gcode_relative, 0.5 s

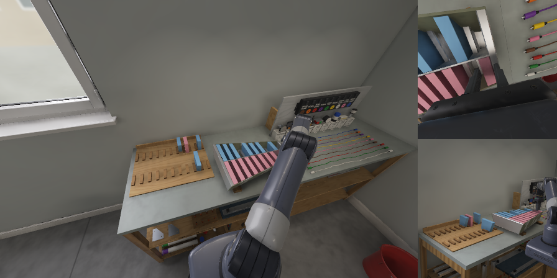R 493 -508 127, 1 0 -100, 1 -100 0, 31. Base. Camera 23 129 760, 73 -20 -65, -26 -97 0

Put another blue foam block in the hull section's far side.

G91 G1 X-0.2 Y2.4 Z-0.3
